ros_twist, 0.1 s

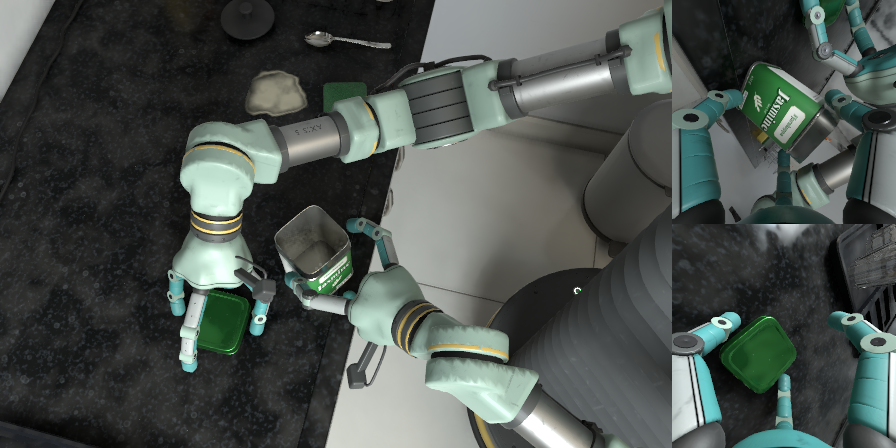R 657 -347 33, 43 44 -79, 89 -33 31, 108, tips 0 -62 146, 54 31 147, -53 31 146. L 483 -322 75, 18 -82 -55, 90 -8 42, 101, tips 0 59 147, 51 -29 146, -51 -30 146. Camera 625 -69 880, -20 -35 -92, -86 51 -1

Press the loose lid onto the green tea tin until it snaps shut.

right_twist: {linear: {x: -0.003, y: -0.003, z: -0.001}, angular: {x: 0.00, y: 0.00, z: 0.00}}
right_gripper: {position: 0.085}
right_thumb: {thumb_x: 0.000, thumb_y: 0.045, thumb_z: -0.001}
right_index: {index_x: -0.037, index_y: -0.021, index_z: 0.000}
right_middle: {middle_x: 0.040, middle_y: -0.020, middle_z: 0.000}
left_twist: {linear: {x: 0.002, y: -0.003, z: -0.008}, angular: {x: 0.00, y: 0.00, z: 0.00}}
left_gripper: {position: 0.078}
left_thumb: {thumb_x: 0.000, thumb_y: -0.040, thumb_z: 0.000}
left_index: {index_x: -0.035, index_y: 0.020, index_z: 0.000}
left_middle: {middle_x: 0.035, middle_y: 0.020, middle_z: 0.000}
